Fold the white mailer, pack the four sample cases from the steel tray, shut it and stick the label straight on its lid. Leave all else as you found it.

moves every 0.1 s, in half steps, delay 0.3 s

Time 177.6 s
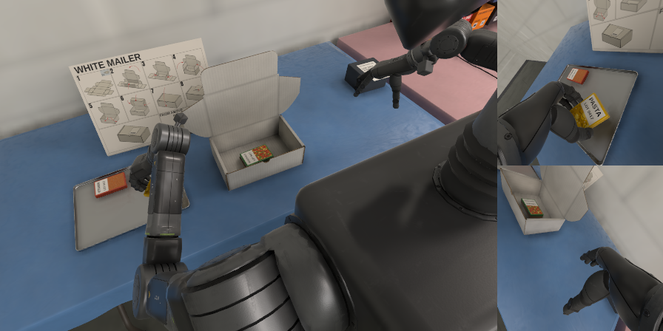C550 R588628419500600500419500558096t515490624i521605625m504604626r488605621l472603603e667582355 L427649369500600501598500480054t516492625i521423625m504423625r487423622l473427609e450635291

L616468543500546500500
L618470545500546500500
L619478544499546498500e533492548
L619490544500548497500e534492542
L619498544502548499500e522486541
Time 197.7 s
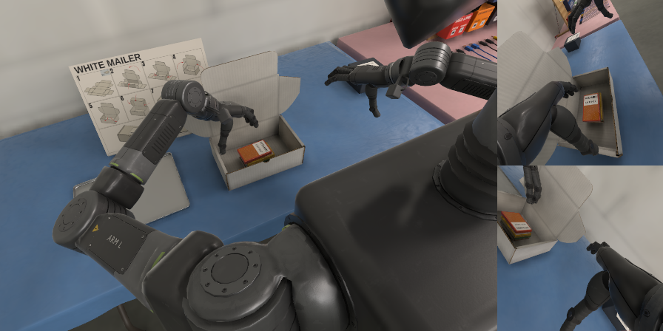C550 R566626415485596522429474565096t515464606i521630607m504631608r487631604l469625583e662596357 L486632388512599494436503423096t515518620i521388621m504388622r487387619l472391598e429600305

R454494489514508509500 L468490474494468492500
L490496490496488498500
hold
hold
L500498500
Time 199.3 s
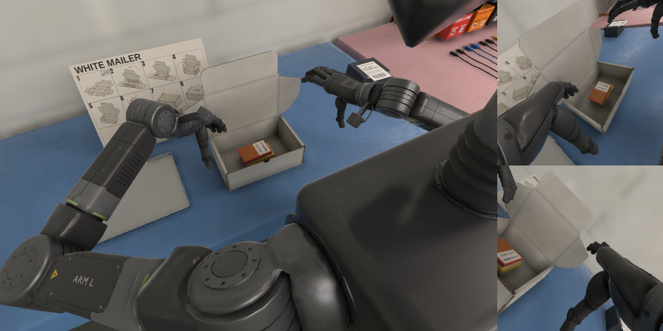C550 R544624410473585545444448565096t515464606i521630607m504631608r488631604l469625583e645622356 L470628377532595496482502402096t515516621i521391622m504391624r487391620l472394601e421597286

R407494479528516521500e388560443 L423502487498466460500t500503500i500503501m500503500r500501500l500499500
R407494482528516521500e389548440 L432504533499472466500t500503499i500506501m500505500l500499500
R408496483528516521500e398532453 L441506581503478473500t500502499i500502500m500504500r500502500l500502501
R411500487527516520500e417512485 L449504612503480478500t500497500l500503502
R422506493525514517500e435498513 L453506619503482480500i500495498m500501500l500501500
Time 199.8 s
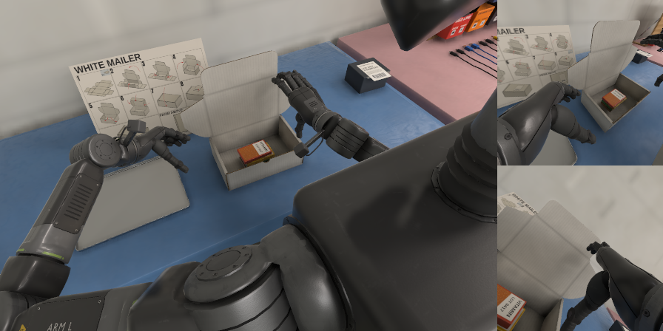C550 R518622405467565568466424556096t515464606i521630607m504631608r488631604l469625583e614644343 L450628373565575509513501401090t515505625i521401626m504399626r487400621l472398604e418597267

R448524504516508511500e463494517 L463506615504486485500l500501501
R477542517 L470506604503490488500
R493550525 L481504596503494490500t500496501i500494499m500501500
R496550525 L489504586502498493500t500485502i500499500m500504500
R499530516 L496500555t500501500i501497499m500499500
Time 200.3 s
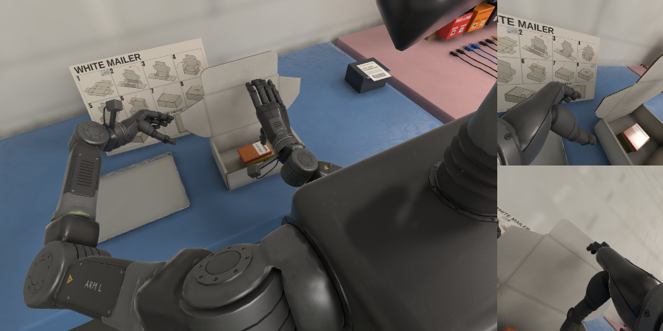C550 R499625404467546582483411543096t515464606i521630607m504631608r488631604l469625583e594648339 L436630401576561522528500404086t515504625i520405627m504402625r487401621l472401605e424605288

R501510504 Lt500503499m500499500
Lt500498500i500501500m500501500
Lt500486501i500503501m500504500
Lm500504500
Lt500509499i500492498m500497500
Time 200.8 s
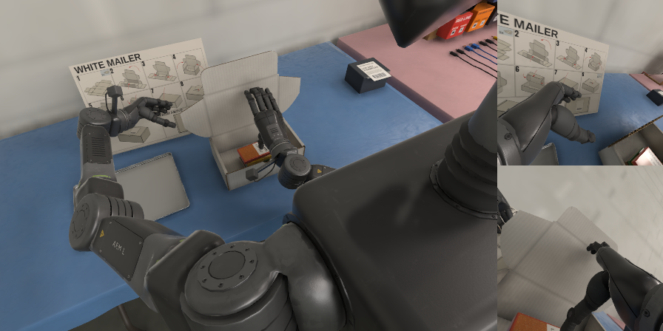C550 R497633408467546582483411543096t515464606i521630607m504631608r488631604l469625583e594647340 L433631415579557524529500404083t515501625i521404627m504402625r487401621l472401605e433603309

R504498502 L507498502t500515498i500493497m500496500
R506498501 L508496501
L507496500i500500499
hold
hold
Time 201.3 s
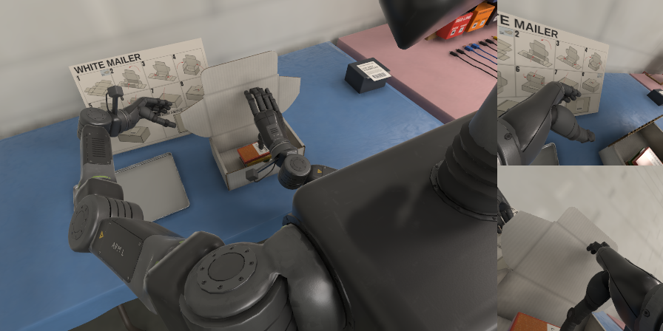C550 R498634408467547582482412543096t515464606i521630607m504631608r488631604l469625583e594647340 L434631416578557524529500404085t515502625i521401626m504402626r487401621l472401605e433603309

R502506506 L518498501t500497500i500503500m500502500r500503500
R503516510 L537498503500498500500t500495500i500505500m500505500r500506500l500501501e495506486
R504522512 L545498504t500495500i500505500e493508483
R503522510 L542494499t500495500i500505500m500505500r500506500l500503501e494508485
R502524506 L541496485502498499500t500495500i500505500m500505500r500506500l500505502e490514470
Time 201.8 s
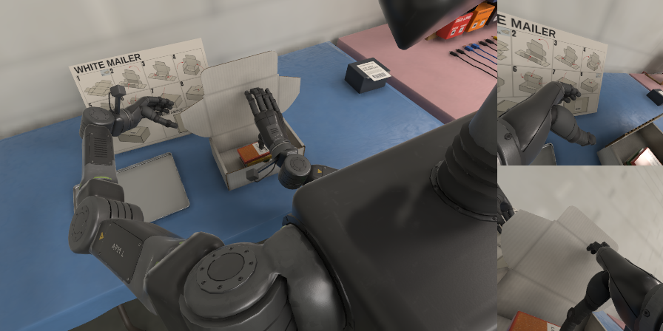C550 R498635409467547582482412543096t515464606i521630607m504631608r488631604l469625583e595647340 L436631416578557524529500404085t515503624i521403625m504403625r487403621l472401605e433604309

R501520502 L539494466502498496500t500495500i500505500m500505500r500506500l500505502
R503522500 L539498452501500494500t500495500i500505500m500505500r500505500l500506502
L541496448502500493500t500496500i500505500m500505500r500505500l500505501
Rt501495497m500499501 L547492456502500493500t501496500i500505500m500505500r500505500l499503500
Rt502494496 L552488466503502490500t501496500i500505500m500505500r500505500l499500499
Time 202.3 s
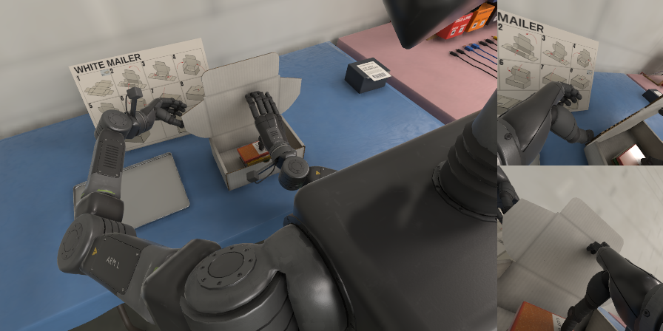C550 R498639410467547582483412543096t514467608i521630607m504631608r488631604l469625583e595647341 L446630412579556526531501405069t515494624i521411625m504411625r487412621l473410609e430606301

Rt502493495 L555484480503502488500t502497500i500505500m500505500r500505500l499498498
Rt502492495 L553482491502500486500t502497500i500505500m500505500r500505500l499497498
Rt501491494 L553478501504500485500t503497500i500505500m500505500r500505500
Rt502490493 L552478509505500484500t502497501i500505500m500505500r500505500l500503499e506508508
L542480516504500485500t502497501i500505500m500505500r500505500l500505500
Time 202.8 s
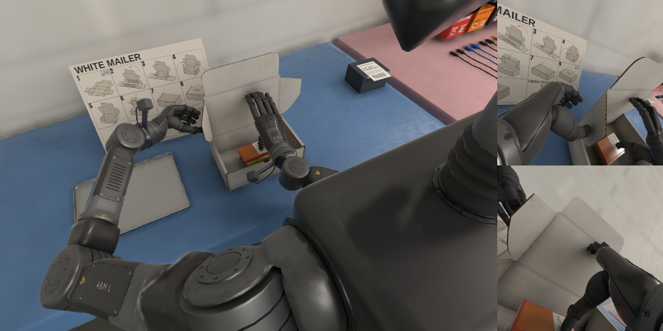C550 R498639410467548581482412544096t514468609i521630607m504630608r488631604l469625583e595647341 L459628403583549527531501405050t513484624i521419625m504419626r487420621l473416610e427610289

Rt501490492 L530484517503500488500t502497500i500505500m500505500r500505500l500506500
Rt501489491 L523484518503500490500t502495500i501500500m500505500r500505500l500506500
R501518502 L520486517503500490500i500499500m500506500r500505500l500506500
Rt501489491 L519486516503500490500t502500500i500501500m500501500r500499500l500506500
Rt502488490 L515490514503500490500t503494499i500505499m500501499r500501500l500506500
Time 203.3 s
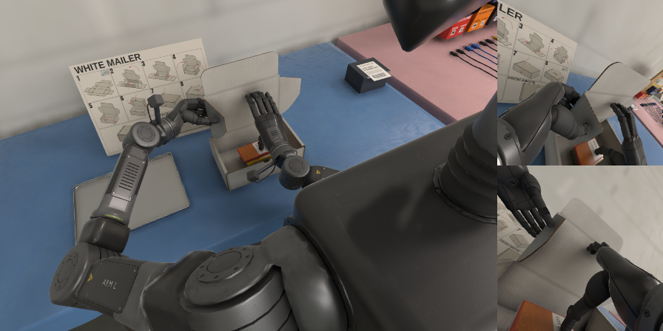C550 R498639410467548581482412544096t515467609i521630607m504630608r488631604l469625583e595647341 L469623405588537529531501405040t513481624i521426625m504426626r487427621l473421609e429612290

L512492513503500490500
L510494513503500490500t503492499i500505499m500502499r500501500l500504500
Rt503487489 L510494513501500492500t502495499m500502500r500501500
L510494513501500492500m500502500l500502500
Rt503487488 L506496511t501496499i500503500m500502500l500502500
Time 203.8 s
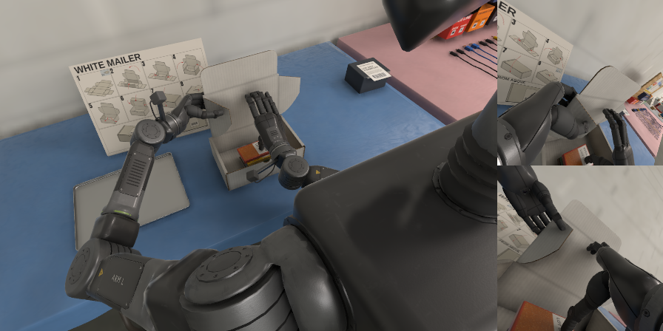C550 R498639410467548581482412544096t514466608i521630607m504630608r488631604l469625583e595647341 L473620408591529529530501405033t513477624i521429625m504429625r487430621l473429609e432615294

Rt503486488 L504498509t501495499i500504500m500502500r500501500
Rt503486487 L503496508t501494499i500504500m500502500
Rt503486487 L502498506t501492499i500504500m500502500r500501500l500502500
Rt503486486 L501498504t502492498i500504499m500503499r500501500
Lt502491498i500505499m500503499r500501500l500503500
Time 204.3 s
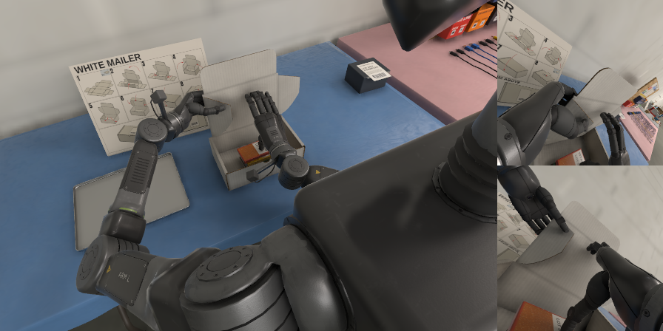C550 R498638411467547582482412544096t514465607i521630607m504630608r488631604l469625583e594647341 L474619411592524529530500405026t514473623i521433625m504432625r487431621l473432609e434617296

Rt503486486 Lt501491498i500506498m500503499r500502500
Rt503485486 Li500506499
Rt503485485 Li500506499m500502500l500501500
Lt500495499i500506499m500502500r500502500l500502500
Lt500494499m500503500
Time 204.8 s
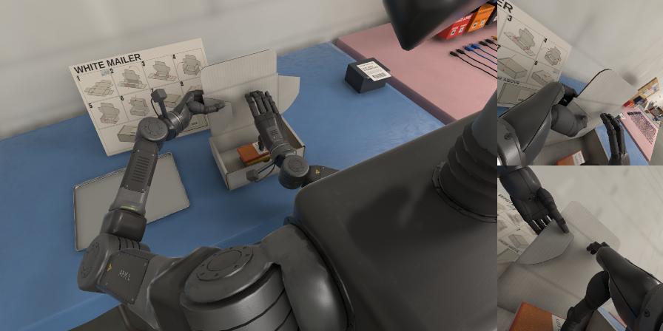C550 R498638411467547582482412544096t515464606i521630607m504630608r488631604l469625583e594647341 L474619411592524529530500405015t515466622i521436624m504436624r487433621l473436609e435617297

R503520498 Li500505499l500502500
Rt503485485 L497500500t500494498i500505499m500502500r500502500l500502500
Lt500494498i500506499m500502500l500502500
Rt503485485 L497500500m500502500l500502500
Lt500492498i499507498m500503500r500502499
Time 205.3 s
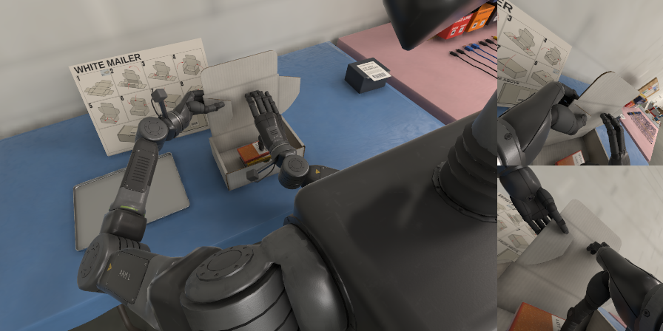C550 R498638411467547582482412544096t515464606i521630607m504630608r488631604l469625583e594647341 L474619411592524529530500405009t514463622i521440624m504439624r488435621l473438609e435617297

Rt502485484 Lt501488496i499509497m500504499r500502499
Lt501485494i499510496m500504498r500502499
R506508488499500498500t501499501i500495504m500495504r500495504l502496505 Lt501483493i499512495m500505498
R513478471492500496500t501510509i500489509m500489509r500489509l503492509 Lt501481492i499514494m500507497r500501500l499502500
R522452459484498495500t500513511i500488510m500488510r500488510l502490510e514506485 Lt501480492
R534436458478494497500i500488509m500488509r500489509l501489510e521502495 Lt501479491i500515494m500507497r500501500l500502500
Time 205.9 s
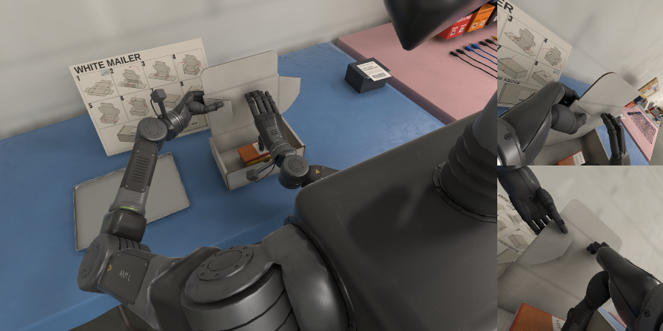C550 R498638411467547582482412544096t515463605i521630607m504630608r488631604l469625583e594647341 L474619411592524529530500405005t514461622i521441624m504441624r488438620l473440609e435617296

R551450468470486497500t500507505i500487508m500488508r500488508l500489509e543496508 Lt502478490i500516494m501508497r500502500
R570470481463476500500t500505503i500487507m500487506r500487507l500490508e578486525 Lt502477489i499517493l500501500
R583484488460470502500t500505503i500488506m500487504r500487504l501490507e608470542 Lt501480491i498516494l500501500
R587488490458466504500t500505503i500489504m500489502r500488502l501494504 Lt501477489i498517493m500509496r500502500
R586490489455466503500t500506504i500492502m500497501r500494500 Lt501479491i499516494
